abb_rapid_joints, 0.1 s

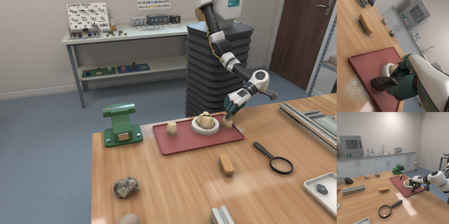R joints 24 -3 51 -61 -87 90, 462 -350 62, -20 -35 -91, 16 -93 33, 5, tips 15 32 124, 15 61 125, 7 44 69, -10 40 61, -21 40 55. Torso joints 430. Base. Camera 1084 -1055 660, -72 44 -54, 52 85 -2
MoveAbsJ [23.5,-3.3,51.1,-60.6,-86.8,90.0], vmax, fine, tool0;
g_MoveTo 5.3;
Set_thumb [15.0,31.9,124.2];
Set_index [15.5,60.6,125.4];
Set_middle [6.5,43.9,69.1];
Set_ring [-9.7,40.2,61.1];
Set_little [-21.1,39.6,55.0];
Set_torso [429.6];
Set_base [0.0,0.0,0.0];

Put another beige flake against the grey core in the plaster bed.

MoveAbsJ [22.8,-3.5,55.4,-60.7,-88.7,86.9], vmax, fine, tool0;
g_MoveTo 0.0;
Set_thumb [16.1,47.3,119.5];
Set_index [17.4,46.7,120.5];
Set_middle [6.5,43.8,67.1];
Set_ring [-9.8,40.3,59.4];
Set_little [-20.9,39.6,53.7];
Set_base [0.0,0.1,0.0];
